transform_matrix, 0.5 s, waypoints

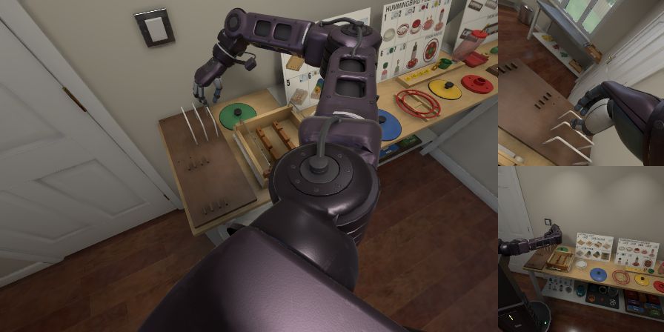R 446 -384 212, 5 8 -100, 50 86 9, 14, tips 12 26 104, 18 52 105, 3 53 105, -10 53 102, -23 54 92. Base. Head -56 59. Camera 88 -60 620, 29 -42 -86, -83 -56 0
matrix: -0.868 0.495 0.045 0.446 0.497 0.864 0.079 -0.384 0.000 0.091 -0.996 0.212; gripper: 0.014; thumb: 0.012 0.026 0.104; index: 0.018 0.052 0.105; middle: 0.003 0.053 0.105; ring: -0.010 0.053 0.102; little: -0.023 0.054 0.092
base: 0.000 0.000 0.000
head: -0.977 1.031

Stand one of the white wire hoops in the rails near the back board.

matrix: -0.864 0.502 0.048 0.517 0.504 0.860 0.077 -0.427 -0.003 0.090 -0.996 0.135; gripper: 0.015; index: 0.018 0.053 0.105; little: -0.023 0.055 0.092
